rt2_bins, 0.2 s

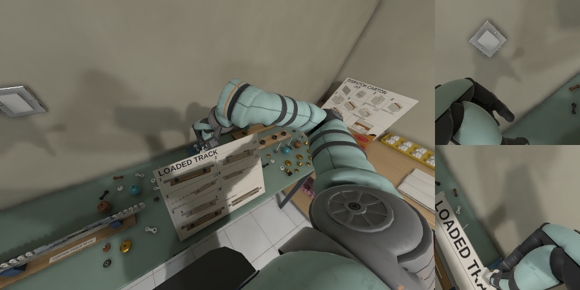R 392 -172 333, 1 -1 -100, 96 29 1, 0, tips 14 32 105, 14 42 105, 6 37 52. L 434 278 426, 0 0 -100, -99 -12 0, 14, tips 13 -21 104, 13 -58 105, 6 -37 62. Base. Head -30 41. Camera 106 -42 646, 60 -38 -70, -50 -87 4

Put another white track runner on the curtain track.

0 140 168 146 128 127 117 255 128 128 128 128 128 128 128 128 128 128 129 128 128 128 128 212 128 128 128 128 128 128 128 128 128 128 128 128 128 128
